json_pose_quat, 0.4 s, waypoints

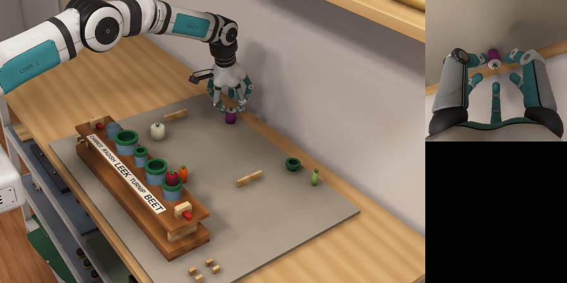R 846 132 933, 23 4 -97, 93 28 24, 58, tips 0 -37 146, 35 -12 147, 22 30 147, -22 30 147, -35 -11 147. Base. Camera 3 -905 1729, 49 65 -58, 82 -58 4
{"arm": {"position": [0.846, 0.132, 0.933], "rotation": [0.082, 0.595, 0.795, 0.088], "gripper": 0.058, "thumb": [0.000, -0.037, 0.146], "index": [0.035, -0.012, 0.147], "middle": [0.022, 0.030, 0.147], "ring": [-0.022, 0.030, 0.147], "little": [-0.035, -0.011, 0.147]}, "base": [0.000, 0.000, 0.000]}

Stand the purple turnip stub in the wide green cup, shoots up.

{"arm": {"position": [0.847, 0.132, 0.913], "rotation": [0.086, 0.594, 0.795, 0.087], "gripper": 0.046, "thumb": [0.000, -0.031, 0.147], "index": [0.029, -0.009, 0.147], "middle": [0.017, 0.024, 0.147], "ring": [-0.018, 0.024, 0.147], "little": [-0.029, -0.009, 0.147]}}
